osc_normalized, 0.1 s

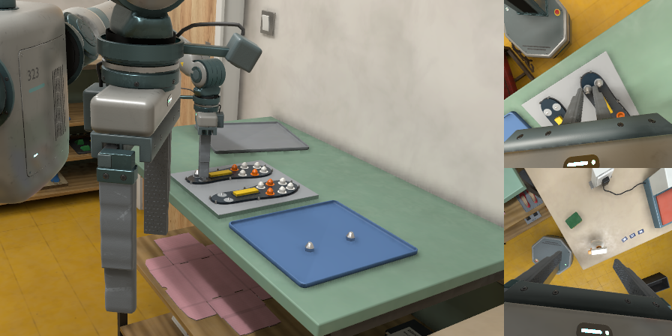R 394 -455 321, 0 0 -100, 0 -100 0, 128. L 341 477 45, 0 -1 -100, -20 98 0, 23. Base. Camera 503 -921 595, -2 93 -36, 100 5 7

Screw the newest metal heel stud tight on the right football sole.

[0.000, 0.000, 0.000, 0.000, 0.000, 0.000, -1.00, -0.005, -0.002, 0.000, -0.010, 0.007, 0.331, 0.64, 0.000, 0.000, 0.000]
